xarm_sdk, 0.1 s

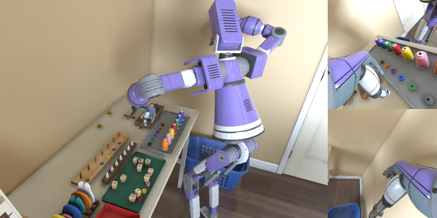R 452 -355 442, 0 0 -100, 100 0 0, 96, tips 15 -12 123, 21 106 124, 4 106 125, -13 107 122. L 267 337 98, 0 0 -100, -26 97 0, 26, tips 15 -18 124, 15 -75 125, 6 -44 74, -10 -40 66. Base. Camera -760 1061 893, 68 -55 -48, -59 -80 8
right.set_servo_cartesian([451.7, -355.2, 441.5, 179.8, -0.1, 90.1])
right.set_gripper_position(850)
right.move_thumb(14.9, -12.0, 123.1)
right.move_index(21.1, 105.6, 124.2)
right.move_middle(3.9, 106.3, 125.3)
right.move_ring(-12.5, 106.7, 121.6)
left.set_servo_cartesian([267.5, 336.6, 97.6, 179.8, 0.0, -165.0])
left.set_gripper_position(230)
left.move_thumb(14.8, -18.3, 124.4)
left.move_index(15.5, -74.9, 125.5)
left.move_middle(5.8, -43.7, 73.9)
left.move_ring(-10.1, -40.5, 65.6)
base.move(0.0, 0.0, 0.0)

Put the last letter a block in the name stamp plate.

right.set_servo_cartesian([451.7, -355.2, 441.5, 179.8, 0.0, 90.1])
left.set_servo_cartesian([219.8, 380.0, 97.6, 180.1, -0.1, -141.0])
left.set_gripper_position(234)
left.move_thumb(15.0, -18.7, 124.4)
left.move_index(15.4, -73.7, 125.5)
left.move_middle(5.7, -44.1, 73.4)
left.move_ring(-10.0, -40.3, 65.2)
base.move(0.0, -0.1, 0.0)
